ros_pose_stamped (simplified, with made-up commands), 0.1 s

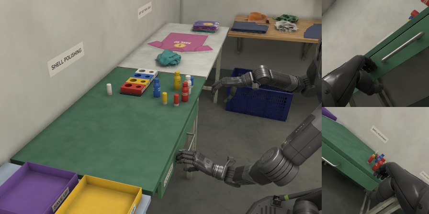R 461 -201 833, 44 4 -90, 89 8 44, 50, tips 15 14 125, 21 79 125, 4 79 125, -12 80 122, -28 82 110. L 556 154 680, 87 -5 -49, -49 3 -87, 51, tips 15 -14 124, 21 -80 126, 4 -80 125, -12 -80 121, -28 -82 109. Base. Camera 327 1164 1553, 27 -83 -50, -95 -30 -1
right_pose: {position: {x: 0.4614, y: -0.2015, z: 0.8331}, orientation: {x: 0.656, y: 0.720, z: 0.167, w: 0.153}}
right_gripper: {position: 0.0504}
right_thumb: {thumb_x: 0.0151, thumb_y: 0.0139, thumb_z: 0.1246}
right_index: {index_x: 0.0212, index_y: 0.0793, index_z: 0.1252}
right_middle: {middle_x: 0.0039, middle_y: 0.0793, middle_z: 0.1255}
right_ring: {ring_x: -0.0122, ring_y: 0.0800, ring_z: 0.1216}
right_little: {little_x: -0.0278, little_y: 0.0820, little_z: 0.1095}
left_pose: {position: {x: 0.5564, y: 0.1542, z: 0.6802}, orientation: {x: -0.592, y: 0.628, z: -0.368, w: 0.345}}
left_gripper: {position: 0.0511}
left_thumb: {thumb_x: 0.0151, thumb_y: -0.0138, thumb_z: 0.1244}
left_index: {index_x: 0.0211, index_y: -0.0797, index_z: 0.1256}
left_middle: {middle_x: 0.0042, middle_y: -0.0802, middle_z: 0.1254}
left_ring: {ring_x: -0.0123, ring_y: -0.0802, ring_z: 0.1214}
left_little: {little_x: -0.0277, little_y: -0.0818, little_z: 0.1090}
base: {forward: 0.0000, left: 0.0000, turn_left: 0.000}

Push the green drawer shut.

right_pose: {position: {x: 0.4616, y: -0.2015, z: 0.8329}, orientation: {x: 0.657, y: 0.720, z: 0.166, w: 0.153}}
right_gripper: {position: 0.0500}
right_thumb: {thumb_x: 0.0151, thumb_y: 0.0132, thumb_z: 0.1246}
right_index: {index_x: 0.0212, index_y: 0.0794, index_z: 0.1252}
right_middle: {middle_x: 0.0040, middle_y: 0.0785, middle_z: 0.1255}
right_ring: {ring_x: -0.0122, ring_y: 0.0801, ring_z: 0.1216}
right_little: {little_x: -0.0279, little_y: 0.0814, little_z: 0.1095}
left_pose: {position: {x: 0.5737, y: 0.1543, z: 0.6820}, orientation: {x: -0.594, y: 0.629, z: -0.366, w: 0.343}}
left_gripper: {position: 0.0589}
left_thumb: {thumb_x: 0.0152, thumb_y: -0.0132, thumb_z: 0.1243}
left_index: {index_x: 0.0219, index_y: -0.0888, index_z: 0.1253}
left_middle: {middle_x: 0.0041, middle_y: -0.0865, middle_z: 0.1265}
left_ring: {ring_x: -0.0123, ring_y: -0.0809, ring_z: 0.1214}
left_little: {little_x: -0.0274, little_y: -0.0818, little_z: 0.1093}
base: {forward: -0.0001, left: -0.0002, turn_left: 0.000}
